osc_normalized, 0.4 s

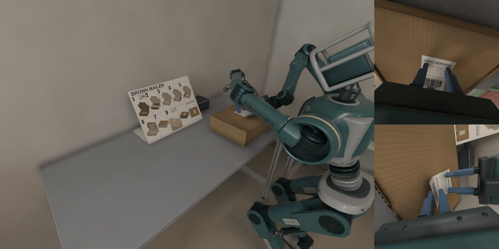R 399 -16 118, 74 -2 -67, 67 -1 74, 12. L 475 -20 108, -32 1 -95, -2 -100 -1, 41. Base. Camera -80 896 624, 65 -56 -52, -66 -75 -2

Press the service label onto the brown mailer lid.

[-0.065, -0.008, 0.064, 0.000, 0.000, 0.000, 0.78, 0.000, 0.000, 0.000, 0.000, 0.000, 0.000, 0.26, 0.000, 0.000, 0.000]
